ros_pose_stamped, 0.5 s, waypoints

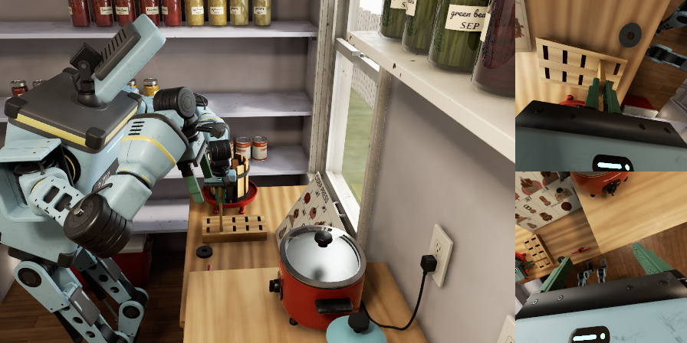R 443 -234 490, 26 0 -97, 0 -100 0, 110. L 405 228 162, -1 -1 -100, -98 -18 1, 9. Base. Camera 638 -1146 1004, -6 89 -46, 100 8 1
right_pose: {position: {x: 0.4428, y: -0.2342, z: 0.4902}, orientation: {x: 0.991, y: 0.001, z: 0.130, w: 0.000}}
right_gripper: {position: 0.1100}
left_pose: {position: {x: 0.4052, y: 0.2284, z: 0.1625}, orientation: {x: 0.767, y: -0.642, z: -0.004, w: 0.006}}
left_gripper: {position: 0.0089}
base: {forward: 0.0000, left: 0.0000, turn_left: 0.000}

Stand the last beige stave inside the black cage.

right_pose: {position: {x: 0.4428, y: -0.2343, z: 0.4902}, orientation: {x: 0.991, y: 0.001, z: 0.130, w: 0.000}}
left_pose: {position: {x: 0.4061, y: 0.2416, z: 0.2472}, orientation: {x: 0.733, y: -0.680, z: -0.001, w: 0.005}}
left_gripper: {position: 0.0000}
base: {forward: 0.0000, left: 0.0001, turn_left: 0.000}
